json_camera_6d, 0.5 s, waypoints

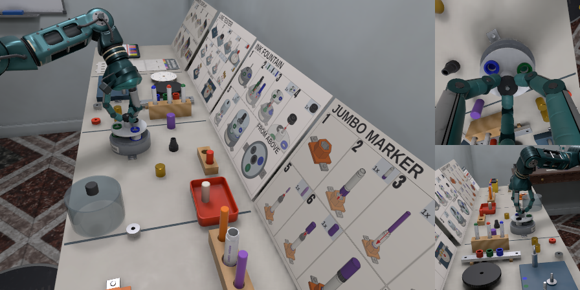R -254 -83 872, -4 83 56, -76 -39 52, 23, tips 0 -20 152, 17 10 152, -17 10 152. Camera 1361, 4 -83 -55
{"arm": {"position": [-0.254, -0.083, 0.872], "rotation": [-0.646, 0.405, -0.647, -0.762, -0.385, 0.520], "gripper": 0.023, "thumb": [0.000, -0.020, 0.152], "index": [0.017, 0.010, 0.152], "middle": [-0.017, 0.010, 0.152]}}

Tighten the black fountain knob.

{"arm": {"position": [-0.254, -0.084, 0.871], "rotation": [-0.933, 0.168, -0.319, -0.358, -0.530, 0.769], "gripper": 0.008, "thumb": [0.000, 0.006, 0.137], "index": [-0.015, -0.008, 0.129], "middle": [0.013, -0.007, 0.130]}}
